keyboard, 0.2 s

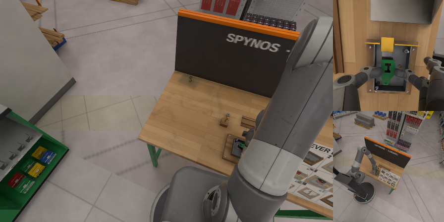R 444 824 287, 12 99 -5, -38 0 -93, 27, tips 0 -27 158, 30 100 173, 0 23 160, -30 100 173. Base. Head 17 58. Camera 1735, 0 84 54, 100 0 0

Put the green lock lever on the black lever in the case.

> f3 x15
